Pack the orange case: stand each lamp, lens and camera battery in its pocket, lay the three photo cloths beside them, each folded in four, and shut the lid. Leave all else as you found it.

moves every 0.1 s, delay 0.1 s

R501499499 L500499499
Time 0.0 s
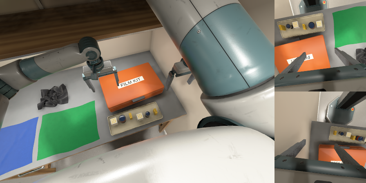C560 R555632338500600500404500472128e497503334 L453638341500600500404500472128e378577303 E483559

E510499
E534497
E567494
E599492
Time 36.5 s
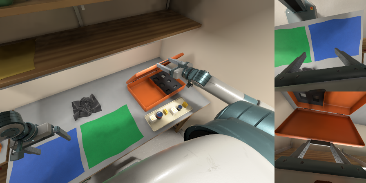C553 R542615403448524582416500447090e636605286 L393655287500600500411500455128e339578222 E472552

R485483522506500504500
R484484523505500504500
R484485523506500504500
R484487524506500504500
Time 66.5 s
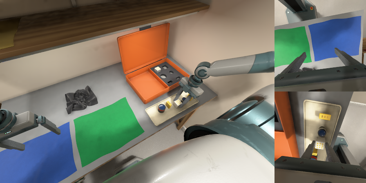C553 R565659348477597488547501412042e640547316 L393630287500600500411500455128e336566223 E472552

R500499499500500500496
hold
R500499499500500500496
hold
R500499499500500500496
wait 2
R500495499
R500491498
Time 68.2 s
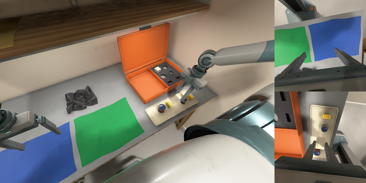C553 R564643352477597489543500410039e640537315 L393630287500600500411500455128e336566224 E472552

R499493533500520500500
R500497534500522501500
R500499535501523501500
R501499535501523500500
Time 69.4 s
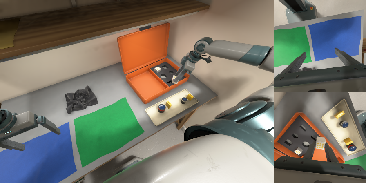C553 R565641388475596509466500406039e638560318 L393629287500600500411500455128e336566223 E472552

R501498535501524500500
R502499535500523500500
R501499535500522500500
R500500535501520500500
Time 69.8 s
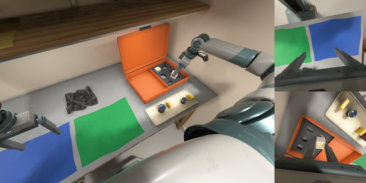C553 R566641401478596515442499419039e634570322 L393629287500600500411500455128e336566223 E472552

R498501537501517499500
R496503538501514499500
R493504540501512499500
R492505540501510500500
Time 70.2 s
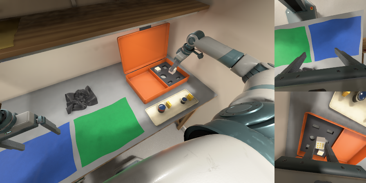C553 R566642414482596519427500432039e626580328 L393629286500600500411500455128e336566223 E472552

R491505541501509500500
R491505541501508500500
R491506540501508499500
R492506538501508499500
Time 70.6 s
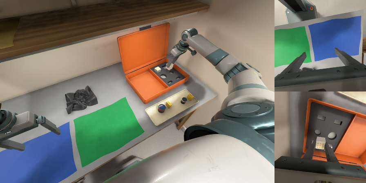C553 R563644428484596521420499441039e614587337 L393629286500600500411500455128e336566223 E472552

R493507533501507499500
R494509527501505500500
R496510517501503500500
R498510509
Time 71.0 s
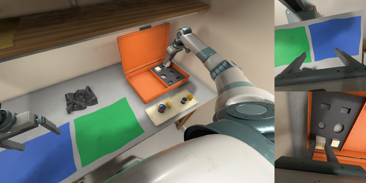C553 R561647440485596522415499447039e602590345 L393630286500600500411500455128e336566223 E472552

R500508503
R500506501
hold
R500501499
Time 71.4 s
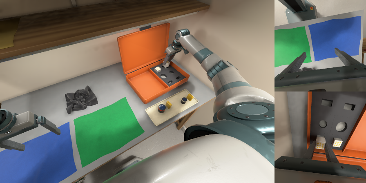C553 R561651442486596523415500448039e599591346 L393629286500600500411500455128e336566223 E472552

hold
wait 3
R500499499
R500500499
R500502499
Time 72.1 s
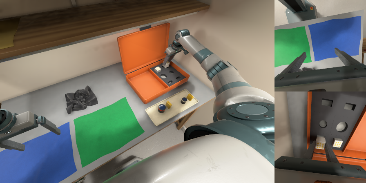C553 R561651442486596523415500448039e599591346 L393629286500600500411500455128e336566223 E472552

R500504499
R500506499
R500507499
R500507499
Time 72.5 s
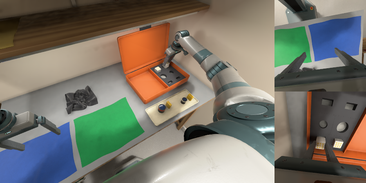C553 R561653442486596523415500448039e598592346 L393629286500600500411500455128e336566223 E472552

R500508499
R500508499
R500507499
R500505499
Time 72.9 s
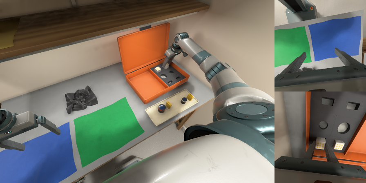C553 R561656442486596522415500448039e598593346 L393629286500600500411500455128e336566223 E472552

R499504498
hold
hold
hold
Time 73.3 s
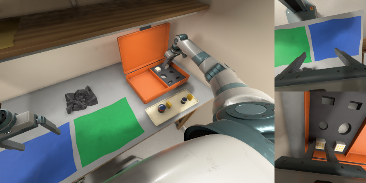C553 R561658442486596523415500448039e597594345 L393629286500600500411500455128e336566223 E472552

R500498499
hold
R500498499500500500513
hold
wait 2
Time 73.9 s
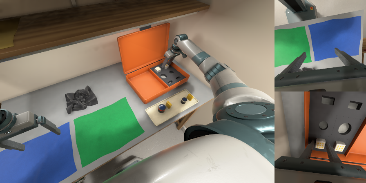C553 R561658442486596523415500448052e597594346 L393629286500600500411500455128e336566223 E472552

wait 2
R500496499
R500492498
R500485497
R500479494500499499500
R500477487500495499500
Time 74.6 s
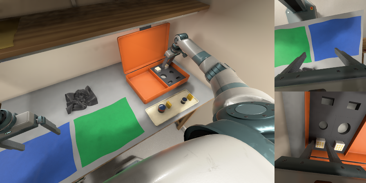C553 R561656442486596522415500448052e598593345 L393629286500600500411500455128e336566223 E472552

R499478478500491498503
R498482466500486497500
R497486457499482497503
R497489451499480497500
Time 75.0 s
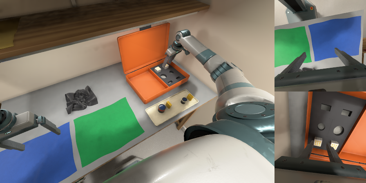C553 R560650437486597522419501442055e604591343 L393630286500600500411500455128e336566223 E472552

R497491449498478496500
R496492447498478496500
R496492446498477496504
R496492446498477496500
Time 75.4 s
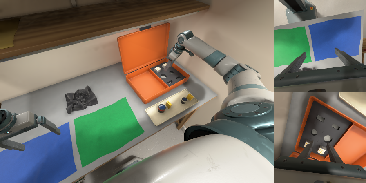C553 R559646419486598517437505422058e614588336 L393629286500600500411500455128e336566223 E472552

R495493446498478496500
R492495447498478496500
R489497446498478496500
R486499445498477496500
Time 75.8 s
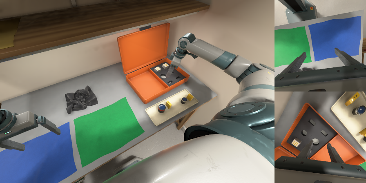C553 R557644401488598513460507409062e623582330 L393629286500600500411500455128e336566223 E472552

R485500444498477496500
R484501445498478496500
R485501445498478496500
R484501445498478496500
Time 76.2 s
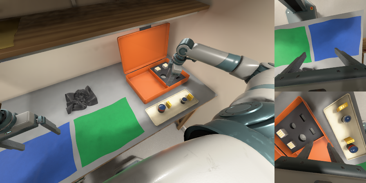C553 R552644383490599508486507401062e627579327 L393630286500600500411500455128e336566223 E472552

R484500445498477496500
R484500445498478496500
R485500446498478496500
R485501446498478496500
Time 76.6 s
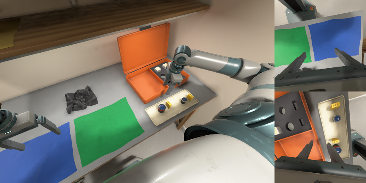C553 R546644364494600505513506401062e628579327 L393630287500600500411500455128e336566223 E472552

R485502447498478496500
R487506453498481496500
R490509462498485497500
R493516473499489498500
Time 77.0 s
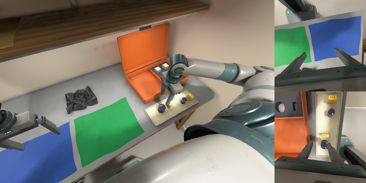C553 R541645349497600502535503406062e625584328 L393630287500600500411500455128e336566223 E472552

R496521483499493499500
R498524491
R500524496
R500520499
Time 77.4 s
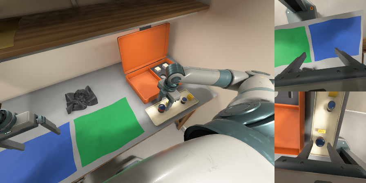C553 R538652340500600501547501412062e623589327 L393630287500600500411500455128e336566223 E472552

R500516499
R500511499
R500507499
hold
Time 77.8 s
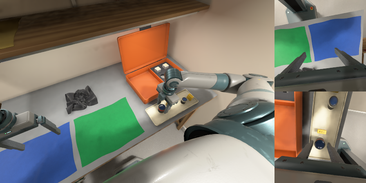C553 R538658340500600500547500412062e622592326 L393630287500600500411500455128e336566223 E472552

hold
R500500499
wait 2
R500499499500500500496
hold
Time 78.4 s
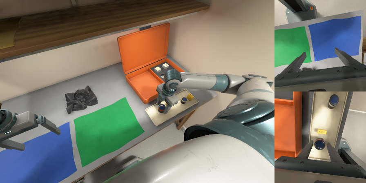C553 R538659340500600500547501412062e622592326 L393630287500600500411500455128e336566223 E472552

hold
R501499500500500500496
hold
R501499499500500500496
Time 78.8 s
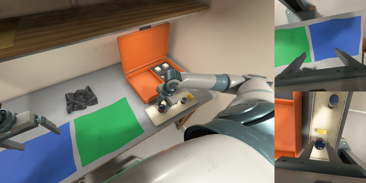C553 R538659340500600500547500412054e622592326 L393630287500600500411500455128e336566223 E472552

hold
R500499499500500500496
hold
R500500499501500500496
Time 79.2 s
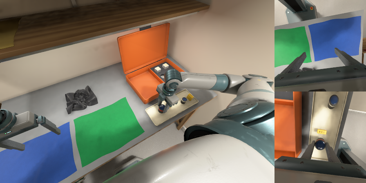C553 R538659340500600500547500412046e622592326 L393630287500600500411500455128e336566223 E472552

hold
R500500499500500500496
hold
R500500499500500500496
